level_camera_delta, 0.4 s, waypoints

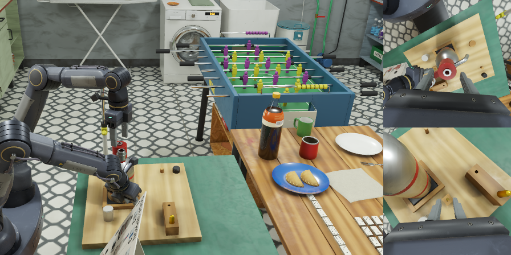R -167 944 1254, 23 87 43, 88 0 -47, 28. L -220 755 1367, 0 100 0, 37 0 93, 64. Base. Camera 1041, 2 46 89, 100 -5 0

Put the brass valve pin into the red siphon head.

R500500500 L500500500500401499500 B500500500
